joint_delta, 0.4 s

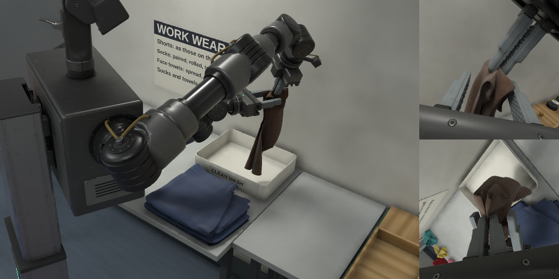R joints 113 -15 -136 35 -38 63 -2, 688 62 1152, 5 37 -93, -11 -92 -38, 5. L joints 25 -7 -29 107 29 -39 167, 681 71 1121, 99 -12 3, -12 -99 0, 56. Torso joints 776. Base. Camera -219 -1044 1847, 44 72 -54, 87 -49 5

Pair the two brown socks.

R500500499499501501499495 L506500503489493503508500 B500500500
